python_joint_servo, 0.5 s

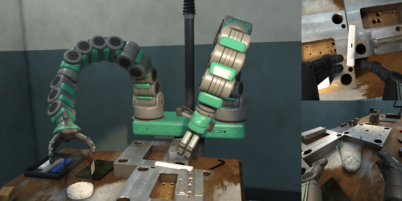R joints 8 13 30 25 48 12 -45, 738 -295 108, 73 56 -38, 61 -79 0, 115, tips 0 -66 147, 12 66 148, -12 66 148. L joints -21 15 15 15 1 25 -13, 680 68 103, -8 -38 -92, -98 20 0, 33, tips 0 26 130, 12 -24 130, -12 -24 130. Camera 1539 172 433, -95 -24 -18, -24 97 -3
right.servo_j([0.147, 0.229, 0.532, 0.436, 0.830, 0.205, -0.793])
right.gripper.move(0.115)
right.move_thumb(0.000, -0.066, 0.147)
right.move_index(0.012, 0.066, 0.148)
right.move_middle(-0.012, 0.066, 0.148)
left.servo_j([-0.360, 0.261, 0.261, 0.264, 0.024, 0.439, -0.220])
left.gripper.move(0.033)
left.move_thumb(0.000, 0.026, 0.130)
left.move_index(0.012, -0.024, 0.130)
left.move_middle(-0.012, -0.024, 0.130)

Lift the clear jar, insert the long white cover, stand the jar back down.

right.servo_j([0.021, 0.259, 0.514, 0.407, 0.995, 0.216, -0.857])
right.gripper.move(0.093)
right.move_thumb(0.000, -0.049, 0.148)
right.move_index(0.012, 0.051, 0.149)
right.move_middle(-0.012, 0.051, 0.149)
left.servo_j([-0.312, 0.262, 0.100, 0.297, -0.080, 0.387, 0.000])
left.move_thumb(0.000, 0.025, 0.130)
left.move_index(0.012, -0.024, 0.131)
left.move_middle(-0.012, -0.024, 0.131)
